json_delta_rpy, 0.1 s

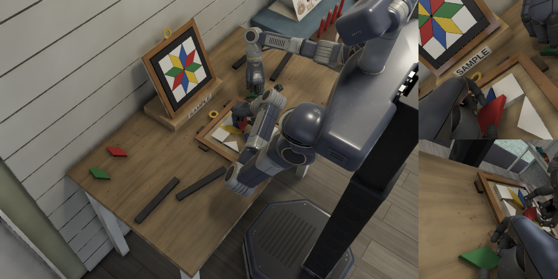R 460 -213 23, 0 0 -100, -70 71 0, 28, tips 16 17 107, 16 77 108, 6 43 74, -10 40 66, -21 39 59. L 400 -25 43, 0 1 -100, -100 -6 0, 20, tips 17 -22 107, 17 -70 108, 6 -44 65, -10 -42 57, -22 -41 52. Base. Camera -108 822 1243, 37 -46 -80, -78 -62 0

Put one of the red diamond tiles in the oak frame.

{"left": {"position": {"x": -1.8, "y": -6.8, "z": -2.2}, "rotation": {"roll": 0.3, "pitch": 0.0, "yaw": -1.1}, "grip": 0.05}}
